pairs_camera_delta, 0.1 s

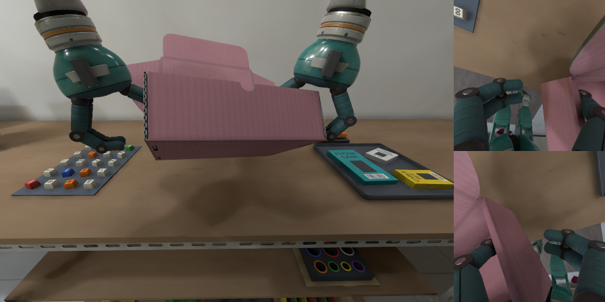R 132 -33 320, -19 86 48, 92 33 -23, 48, tips 0 -36 132, 12 29 131, -12 29 131. L -164 -12 299, 21 84 49, 90 -36 23, 55, tips 0 55 135, 12 -17 129, -12 -17 129. Base. Head 0 28. Camera 275, 0 -88 -47

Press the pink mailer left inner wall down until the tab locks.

R: position x=+16 y=+1 z=+4 rotation rx=-0.4 ry=+2.0 rz=+0.4 grip=-15 thumb thumb_x=+0 thumb_y=+26 thumb_z=-15 index index_x=+0 index_y=+1 index_z=+0 middle middle_x=+0 middle_y=+0 middle_z=+0 | L: position x=-14 y=+1 z=+1 rotation rx=-0.2 ry=-1.3 rz=-0.9 grip=-15 thumb thumb_x=+0 thumb_y=-27 thumb_z=-5 index index_x=+0 index_y=+0 index_z=+0 middle middle_x=+0 middle_y=+0 middle_z=+0 | base forward=+0 left=+0 turn_left=+0.0
